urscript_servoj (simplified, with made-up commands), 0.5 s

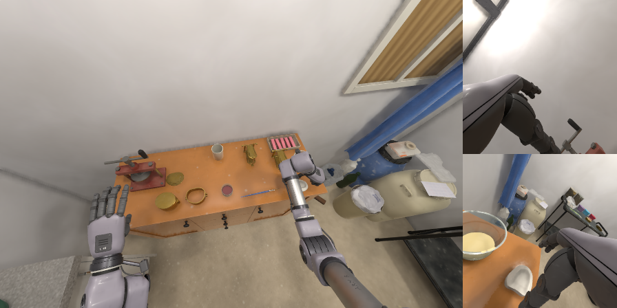R joints 18 10 77 -27 -101 95, 471 -456 107, 0 0 -100, -22 -97 0, 96, tips 16 -12 123, 26 106 124, 5 106 125, -11 40 66, -27 38 60. L joints -32 12 139 -35 -14 29, 405 291 365, 86 16 -49, -51 20 -84, 96, tips 15 12 123, 26 -105 124, 5 -106 125, -16 -106 122, -40 -102 103. Torso joints 553. Base. Head -10 58. Camera 228 -12 852, 52 -9 -85, -17 -99 0
right: servoj([0.3188, 0.1795, 1.3501, -0.4734, -1.7621, 1.6604])
right: rq_move(0)
right: set_thumb([0.016, -0.012, 0.123])
right: set_index([0.026, 0.106, 0.124])
right: set_middle([0.005, 0.106, 0.125])
right: set_ring([-0.011, 0.040, 0.066])
right: set_little([-0.027, 0.038, 0.060])
left: servoj([-0.5556, 0.2102, 2.4311, -0.6040, -0.2413, 0.4997])
left: rq_move(0)
left: set_thumb([0.015, 0.012, 0.123])
left: set_index([0.026, -0.105, 0.124])
left: set_middle([0.005, -0.106, 0.125])
left: set_ring([-0.016, -0.106, 0.122])
left: set_little([-0.040, -0.102, 0.103])
set_torso([0.553])
set_base([0.000, 0.000, 0.0000])
set_head([-0.1729, 1.0122])

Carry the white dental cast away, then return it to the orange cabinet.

right: servoj([0.3108, 0.1738, 1.1726, -0.4695, -1.5953, 1.7396])
right: rq_move(44)
right: set_thumb([0.015, 0.000, 0.124])
right: set_index([0.024, 0.094, 0.125])
right: set_middle([0.005, 0.096, 0.125])
set_head([-0.1713, 1.0126])
